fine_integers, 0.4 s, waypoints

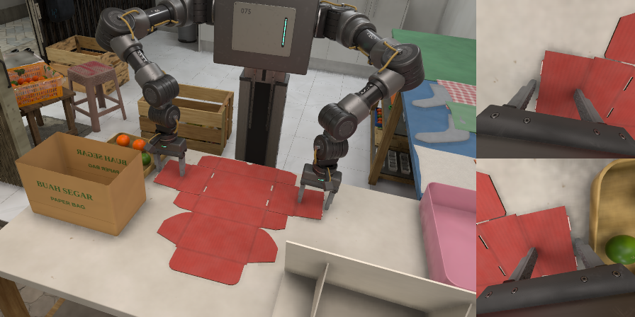R 516 -214 785, 1 5 -100, -7 -100 -5, 74. L 546 263 785, 0 -5 -100, -7 -100 5, 74. Base. Camera 1446 167 1533, -81 -14 -57, -21 98 6
51561,-21431,78465,-30869,1064,-131,7373,54611,26266,78453,30889,-1101,11,7430,0,0,0

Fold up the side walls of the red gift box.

51790,-20443,79731,-30685,968,-67,7373,54461,24641,79719,30727,-970,42,7429,1,0,1
